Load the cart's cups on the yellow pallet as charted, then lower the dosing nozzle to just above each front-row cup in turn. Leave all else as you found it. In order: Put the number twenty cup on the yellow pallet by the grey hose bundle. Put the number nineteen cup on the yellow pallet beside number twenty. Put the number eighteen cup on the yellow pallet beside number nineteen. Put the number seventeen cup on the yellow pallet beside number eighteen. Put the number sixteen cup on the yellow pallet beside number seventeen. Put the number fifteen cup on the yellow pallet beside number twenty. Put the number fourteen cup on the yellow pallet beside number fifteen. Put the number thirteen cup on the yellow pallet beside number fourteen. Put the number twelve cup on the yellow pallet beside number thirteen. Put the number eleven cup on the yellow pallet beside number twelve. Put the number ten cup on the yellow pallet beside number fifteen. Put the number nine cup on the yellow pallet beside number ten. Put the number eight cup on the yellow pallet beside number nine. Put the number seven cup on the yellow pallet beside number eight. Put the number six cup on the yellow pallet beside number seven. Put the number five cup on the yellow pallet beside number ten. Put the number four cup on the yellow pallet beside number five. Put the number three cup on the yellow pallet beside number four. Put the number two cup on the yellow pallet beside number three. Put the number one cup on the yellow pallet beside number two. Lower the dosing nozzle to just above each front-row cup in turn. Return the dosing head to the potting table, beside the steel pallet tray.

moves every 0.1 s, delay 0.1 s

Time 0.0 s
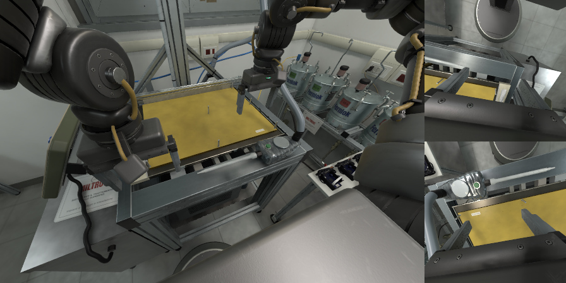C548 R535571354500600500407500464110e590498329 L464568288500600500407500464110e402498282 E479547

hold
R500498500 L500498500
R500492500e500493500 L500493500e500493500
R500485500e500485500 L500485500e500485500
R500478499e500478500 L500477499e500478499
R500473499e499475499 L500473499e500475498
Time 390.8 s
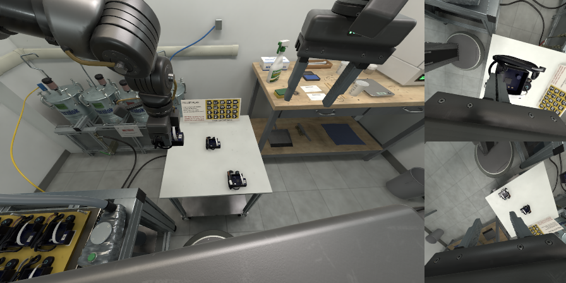C552 R544542309500600500404500528062e606474279 L463588320492600499495501600002e415498305 E491551

B500500583
B500500581
B500500580
B500500577
B500500574
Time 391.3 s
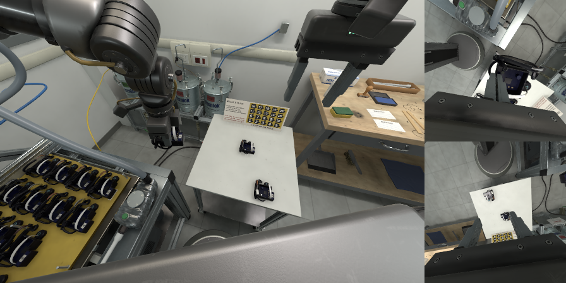C552 R544542309500600500404501527062e606474280 L463588320492600499495501600002e415498305 E491551

B500500572
B500500568
L500500500 B500500564
B500500561
B500500556
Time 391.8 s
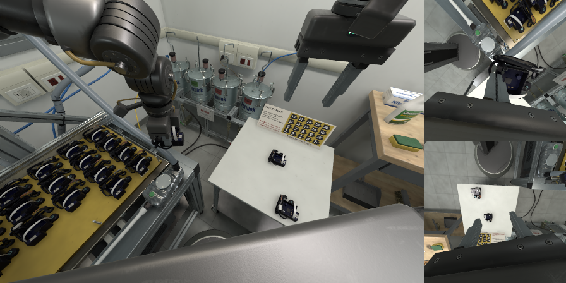C552 R544542309500600500404501527062e606474280 L463589320492600499495501600002e414498304 E491551

B500500551
R501500500 B500500546
B500500541
R501500499 B500500536
R501500499 L501499500 B500500530
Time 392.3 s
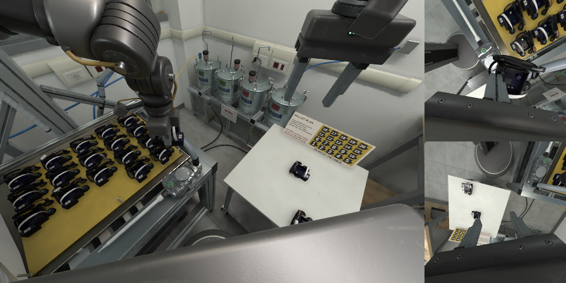C552 R545542310500600500404500527062e605474282 L463589320492600499495501600002e414498304 E491551

B500500524
B500500518
L502500500 B500500512
B500500506
L501500500
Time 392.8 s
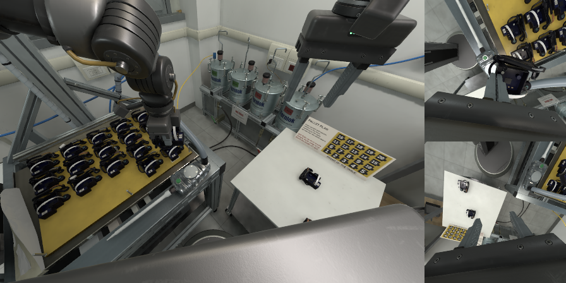C552 R545542309500600500404501527062e605474283 L463589320492600499495501600002e413498303 E491551

hold
hold
L499499499500501500500
L494497493500505500500
L487494486500509500500
L476494479500514500500
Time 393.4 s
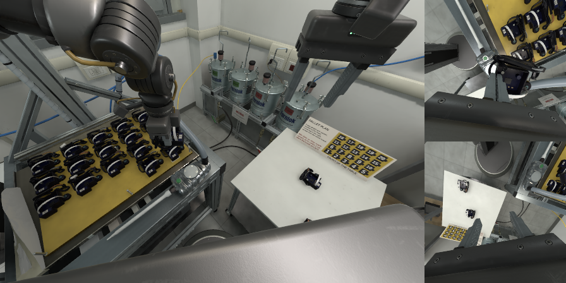C552 R545542309500600500404500527062e604474283 L462588319492600499498501600002e412498302 E491551

L467495475500518500500
L467500479500517500500
L470505486500514500500
L468512492500514501500
L460519494500516501500e465513489
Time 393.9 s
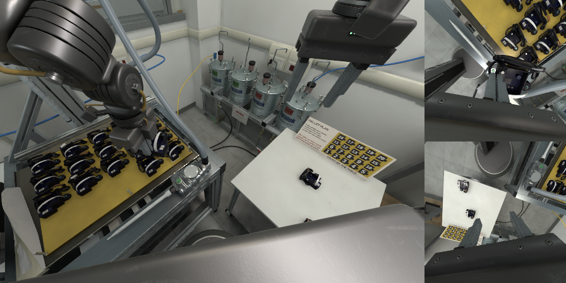C552 R545542309500600500404500527062e605475283 L449587310493600502524500597002e397497296 E491551

L450527495500518501500e456520486
L442532495500519500500e453519479
L438534494501519500500e451522475
L439534494501519500500e450528472
R500500500 L444533495501519501500
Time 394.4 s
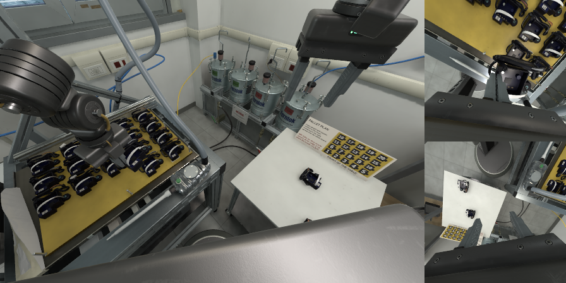C552 R545542309500600500404500527062e604474283 L423601307493600504553500585002e375506287 E491551

L451531496501518501500
R501500500 L464529497500514501500
L475531498500509501500
L485540500
L490551500
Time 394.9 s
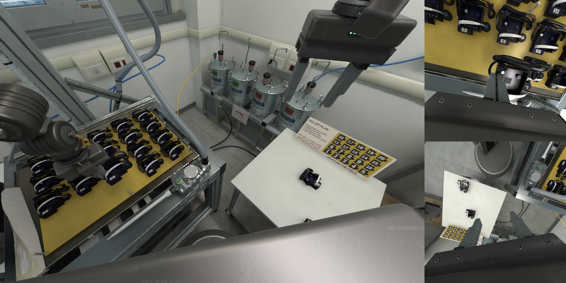C552 R545542309500600500404500527062e605474283 L401617305494600506573500568002e357522276 E491551

L495553500
L498546500
L500533500
L501520499e499520502
L501509499
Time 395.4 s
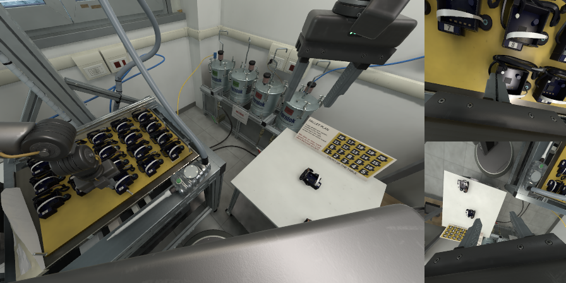C552 R545542309500600500404500527062e605474283 L398640305494600506574501567002e356539280 E491551

L501503500
hold
hold
L500500500
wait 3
L500500500500500500515
L500500500500500500512
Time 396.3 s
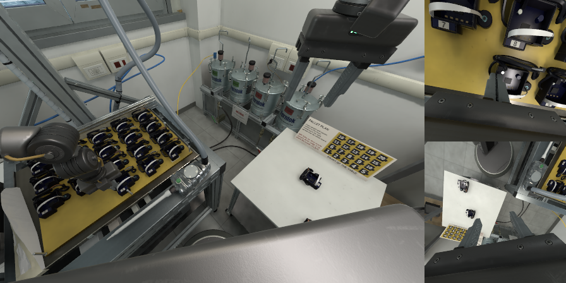C552 R545542309500600500404500527062e604474283 L398642305494600506574500567002e355542280 E491551

hold
hold
hold
L500492501
L501481501501500499500
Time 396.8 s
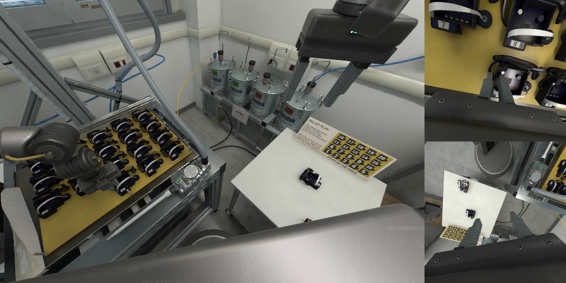C552 R545542309500600500404500527062e604474283 L398642305494600506574500567014e355542280 E491551

L501465501
L501451500
L508445502500499500500e505459494
L518446504499497500500e514458504
L534455508499492500500e527461520
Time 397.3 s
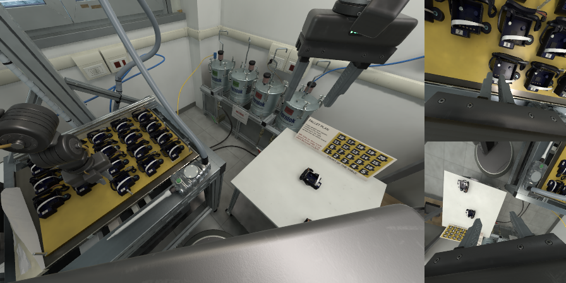C552 R545542309500600500404501527062e604474283 L400624306495600508573499568014e354530276 E491551

L549465512499486500500
L558473514499483500500
L561476515499483500500
L562477514500483500500
L561477514500482500500e558475529
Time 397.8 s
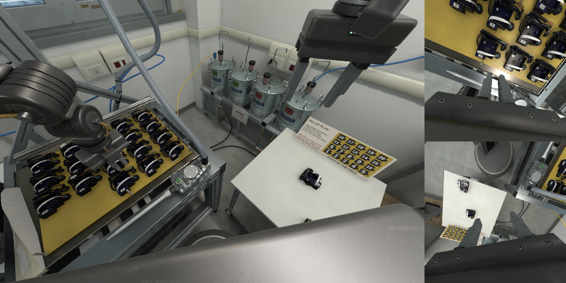C552 R545542309500600500404501527062e604474283 L423606311493600505557500582014e374513291 E491551

L556478512500482499500e554478521
L551479511499484499500e549477513
L547479511500485499500e548475506
L547477511500485499500e548477504
L539480509500487500500e538485503
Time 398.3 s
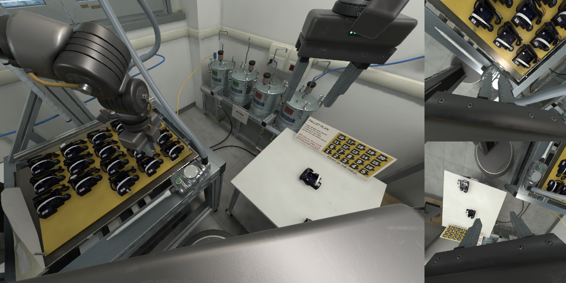C552 R545542309500600500404501527062e604474283 L450595317492600503530500595014e401501300 E490551

L529486506500491500500e526492502
L515493503500495500500
L505497501500498499500
hold
hold
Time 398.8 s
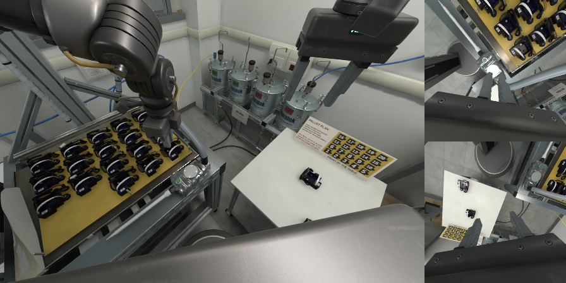C552 R545542309500600500404500527062e604474283 L463588320491600502516500599014e413496301 E490551

hold
B500500499
B500500494
B500500487
B500500479
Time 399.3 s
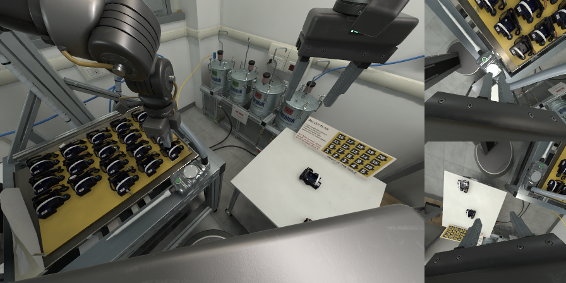C552 R545541309500600500404500527062e604474283 L463589320492600502516500599014e413496301 E491551

L501500500 B500500471
B500500464
R502500499 B500500457
L501499500 B500500451
B500500445
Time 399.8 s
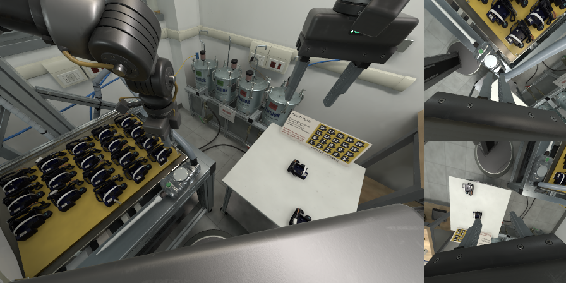C552 R545542309500600500404500527062e604474283 L463589320492600502516500599014e413496301 E491551

B500500439
R501500500 L501500500 B500500435
B500500430
B500500426
B500500423
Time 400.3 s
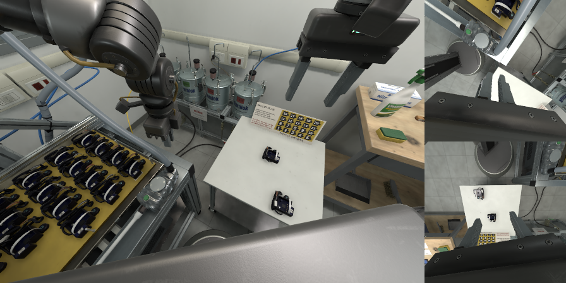C552 R545542309500600500404500527062e605474283 L463589320492600502516500599014e414496301 E491551

B500500421
B500500420
B500500418
B500500418
B500500418
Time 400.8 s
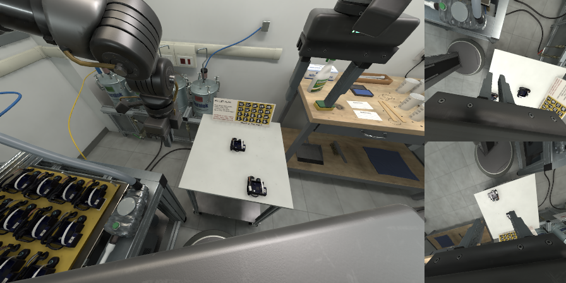C552 R545542309500600500404500527062e605474283 L463589320492600502516500599014e414496301 E491551

B500500419
B500500421
B500500423
B500500428
B500500431
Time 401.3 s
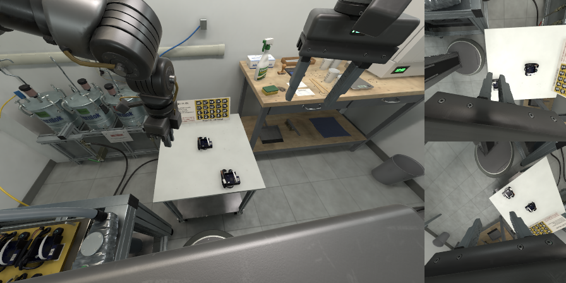C552 R545542309500600500404500527062e604474283 L463589320492600502516500599014e413496301 E490551

B500500436
B500500441
B500500446
B500500454
B500500460
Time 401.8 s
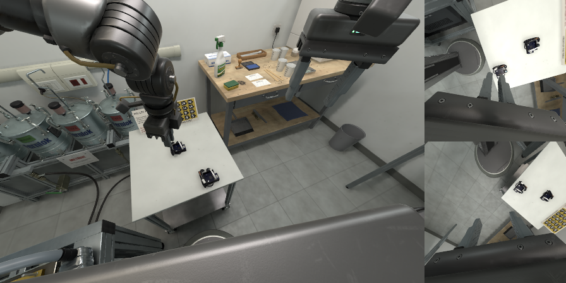C552 R545542309500600500404500527062e604474283 L463589320492600502516500599014e413496301 E490551

B500500467
B500500474
R498500500 L498500499 B500500482
B500500489
hold
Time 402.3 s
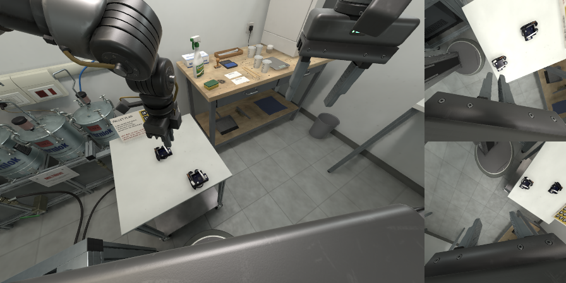C552 R545542309500600500404500527062e604474283 L463589320492600502516500599014e413496301 E490551

hold
L503510501500497500500 B500500500
L508522502500493500500
L515538504500488500500
L519549507500484500500
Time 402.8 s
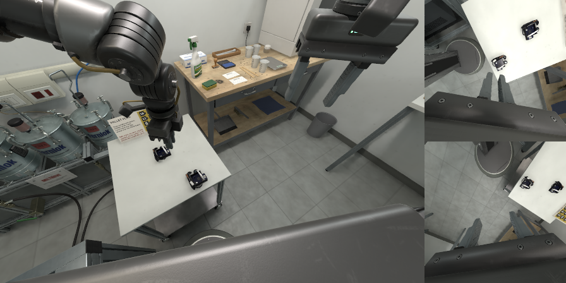C552 R545542309500600500404500527062e604474283 L465592320492600501512500599014e415499304 E491551

L522558507500482500500
L523561507500481500500e529547524
L523563507500480500500e530548520
L523562507500479500500
L520556506500479500500
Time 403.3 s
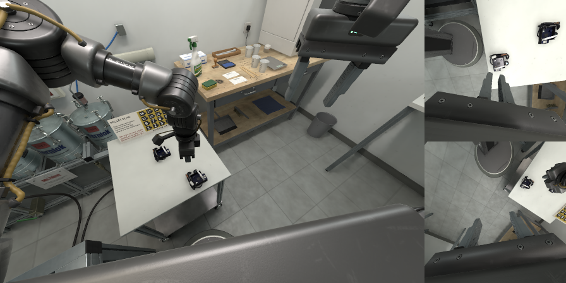C552 R545542309500600500404500527062e604474283 L475621324492600498481500598014e428521315 E491551

L517550505501480500500
L514548504501486500500
L513549504501492500500
Re500500501 L513551504500495500500e520540501
L512551504500496500500
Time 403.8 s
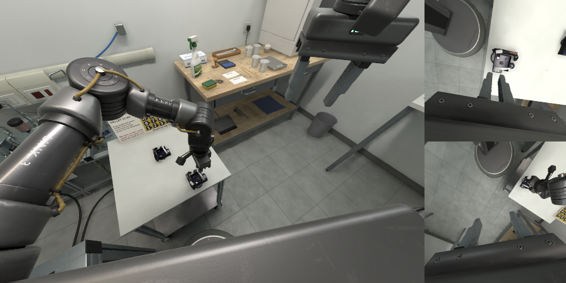C552 R545541309500600500404500527062e604474283 L484647326492600496455500589014e439544320 E491551

L509542504501497499500e512537498
L505529502501498499500e504532498
L502515501e501519499
Le499508499
hold
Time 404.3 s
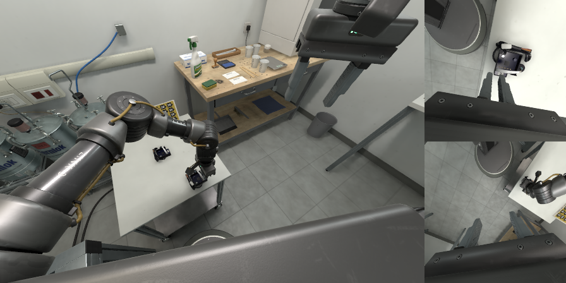C552 R545542309500600500404500527062e604474283 L488665327493600495450500587014e444561319 E490551

hold
hold
L492503495
L485507491
L483515490500500501500e484515499
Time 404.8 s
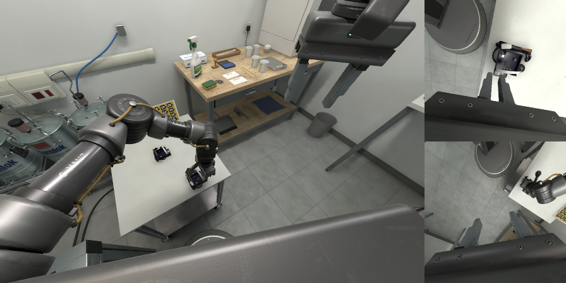C552 R545542309500600500404500528062e604475283 L487666327493600496451500587014e443562319 E491551

L488521493e488523497
L493524497
L498524499
L500522500e502521495
L500519499500500500486e499523494
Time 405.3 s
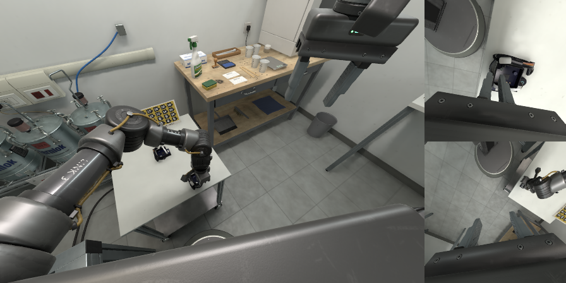C552 R545542309500600500404500527062e604474283 L482676324492600496451500587014e439571318 E491551

L499512500e498515496
Le499507498
hold
hold
hold
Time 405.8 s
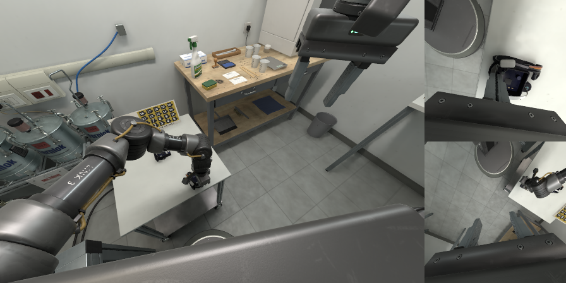C552 R545542309500600500404500527062e604474283 L482681324492600496451500587002e439577316 E491551

hold
hold
hold
L500488500
L500475500
L500459500
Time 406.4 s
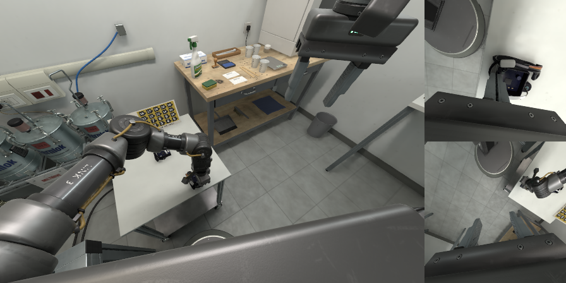C552 R545542309500600500404500527062e604474283 L482678324492600496451500587002e438576316 E491551

L500447499
L500437500e491450508
L500433500e496437506
L498433499e498429503
L497436498e495437499
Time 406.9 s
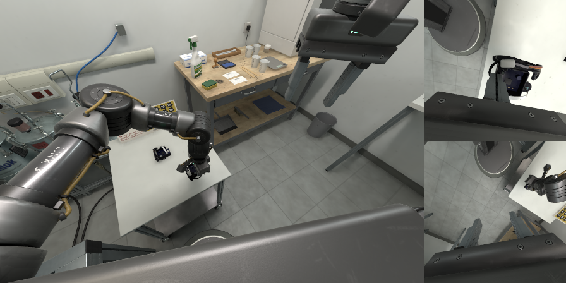C552 R545542309500600500404500528062e604475283 L482650324492600496451499587002e434556320 E491551

L495446498499501500500e492450496
L494457498499504500500e496453493
L491461498499511500500e495455491
L488459497500518500500
L484454496500523500500
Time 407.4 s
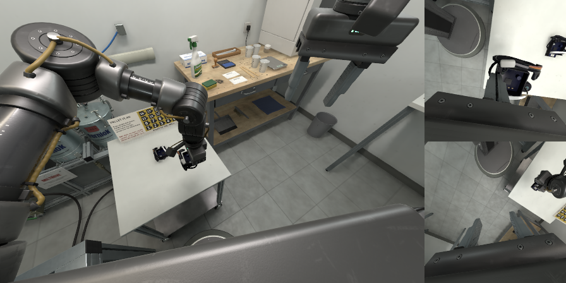C552 R545541309500600500404500527062e604474283 L479625323492600497460500592002e432528318 E491551

L480452495500526500500
L478450495500527500500
L478451495500528500500
L479454495500526501500e479461477
L481458496500523501500e481465477
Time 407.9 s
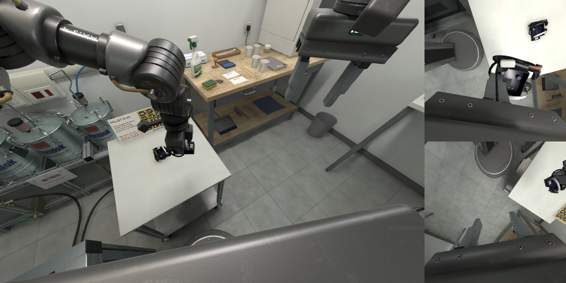C552 R545542309500600500404500527062e604474283 L469601321492600501505499600002e420508310 E491551

L486467497500518500500e485474481
L491478498499512500500
L495489499499506500500
hold
hold
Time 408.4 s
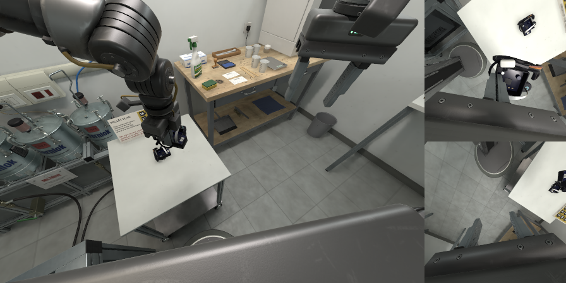C552 R545542309500600500404500527062e604474283 L463589320492600502528500596002e413497302 E491551

hold
hold
B500500502
B500500506
B500500513
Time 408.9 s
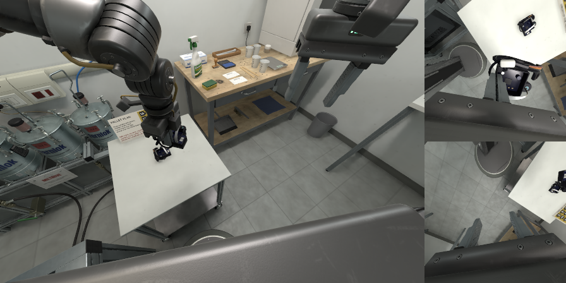C552 R545542309500600500404500527062e604474283 L463589320492600502528500596002e413497302 E491551

B500500520
L498500500501500500500 B500500527
B500500533
B500500539
R499500500 B500500545
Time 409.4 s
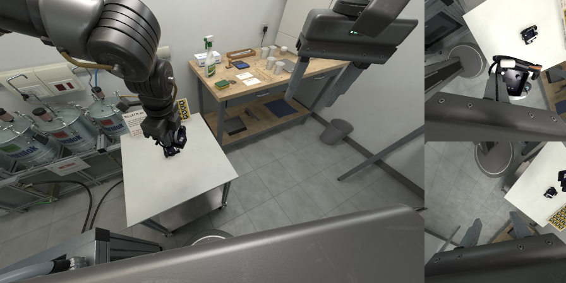C552 R545542309500600500404500527062e605474281 L463589320492600503527500596002e414497303 E490551

B500500550
B500500556
B500500561
B500500566
B500500569
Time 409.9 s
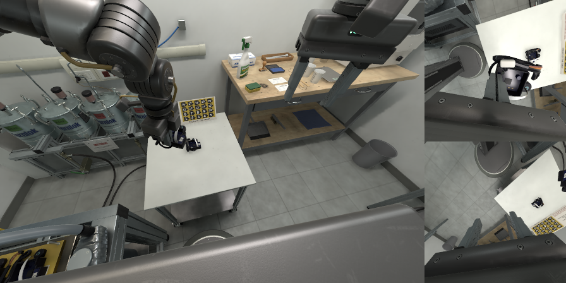C552 R545542309500600500404500527062e606474280 L463589320492600503527500596002e415497304 E490551

R499499500 L499499499 B500500572
B500500576
R499500499 B500500578
R499500499 B500500581
B500500582
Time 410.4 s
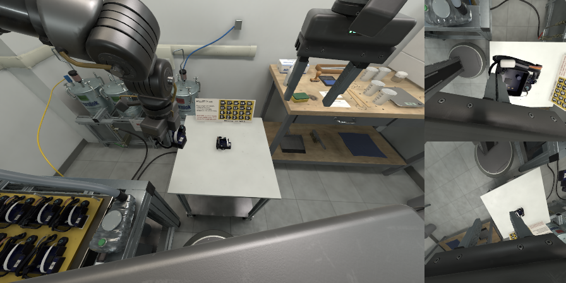C552 R544542309500600500404500528062e606474280 L463589320492600503527500596002e415497304 E490551

B500500583
L500500499 B500500584
B500500584
B500500582
B500500581
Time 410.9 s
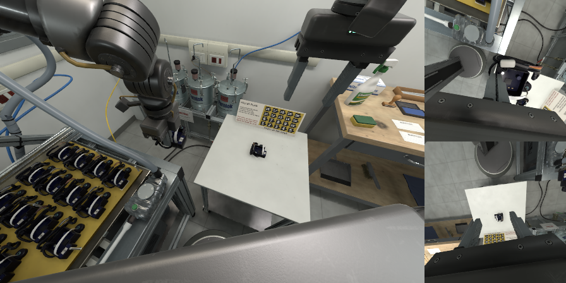C552 R544542310500600500404500527062e606474280 L463589320492600503527500596002e415497304 E491551

B500500580
B500500577
B500500574
B500500571
B500500566
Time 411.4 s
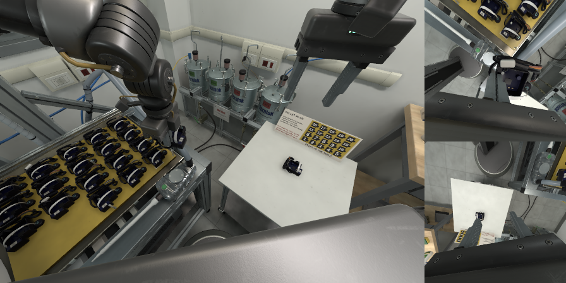C552 R544542310500600500404500527062e606474280 L463589320492600503528500596002e415497304 E491551

B500500562
B500500558
B500500552
R501500499 B500500547
B500500541
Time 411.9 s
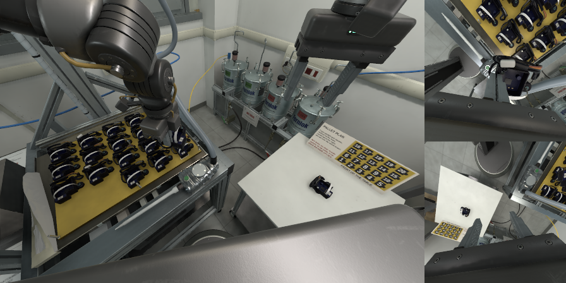C552 R544542310500600500404501527062e605474281 L463589320492600503528500596002e414497303 E491551

L501500500 B500500535
B500500529
B500500522
L501499500 B500500515
R501500500 B500500509
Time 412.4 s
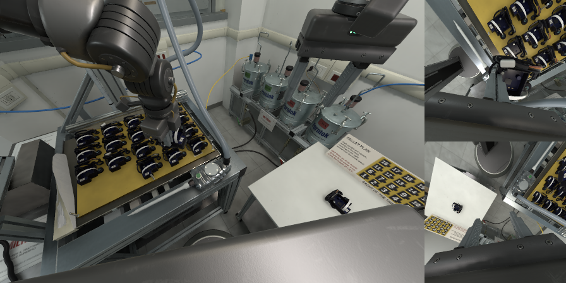C552 R545542309500600500404501527062e605474283 L463589320492600503528499596002e413497302 E491551

hold
hold
hold
L500500500
hold
hold
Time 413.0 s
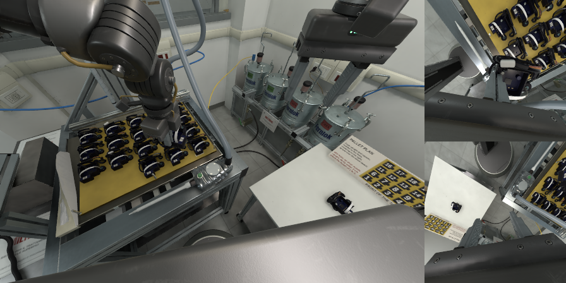C552 R545542309500600500404500527062e604474283 L463589320492600503528500596002e413497302 E491551

L493503498500504500500
L485507497500509500500
L473512495500514500500
L464515495500516500500
L465515495500515500500
